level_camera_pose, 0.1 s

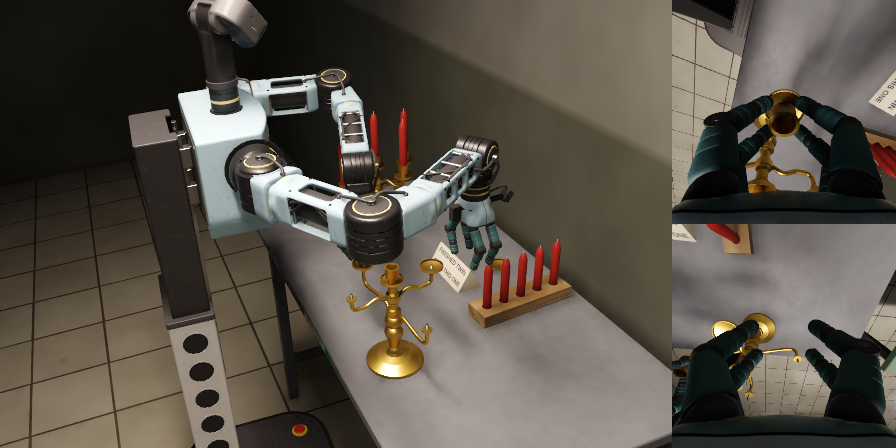R 223 768 1192, -1 100 0, 44 0 -90, 50, tips 19 -33 131, 19 33 131, -19 33 131, -19 -33 131. L 2 853 1348, 0 100 0, 73 0 68, 22, tips 19 19 131, 19 -19 131, -19 -19 131, -19 19 131. Base. Camera 1828, -3 50 87, 100 7 0
R556692548499600500544500410050t500500500i500500500m500500500r500500500 L500713587500600500573500568022t500500500i500500500m500500500r500500500 B500500500

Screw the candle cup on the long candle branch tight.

R556692548500600500544500410051i500501500 L501713587499600500516500599022
